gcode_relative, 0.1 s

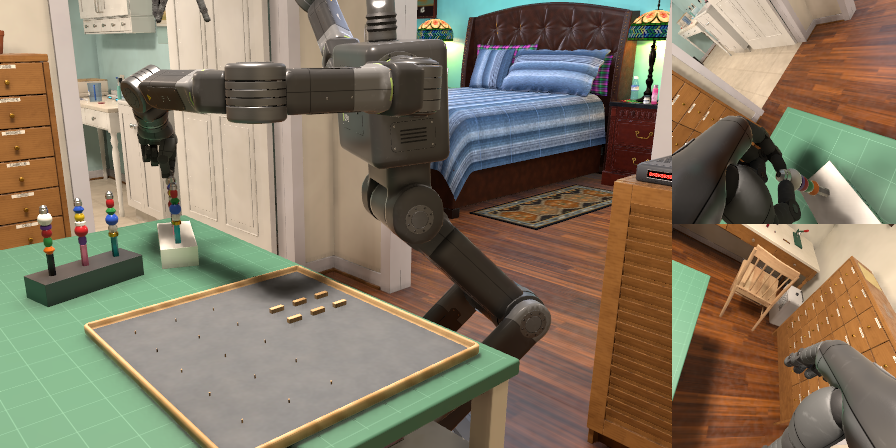R 417 -371 479, 0 0 -100, 100 0 0, 96, tips 15 -12 123, 21 106 124, 4 106 125, -13 107 122, -28 104 102. L 483 -16 142, 1 0 -100, 13 99 0, 3, tips 18 -34 106, 19 -58 107, 7 -45 62, -10 -42 56, -22 -42 51. Base. Camera 479 1350 423, -24 -93 -28, -97 26 -1

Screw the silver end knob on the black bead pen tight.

T2 G91 G1 X-0.9 Y-0.7 Z-0.1 A0.0 B-0.1 C-10.7 S0.0
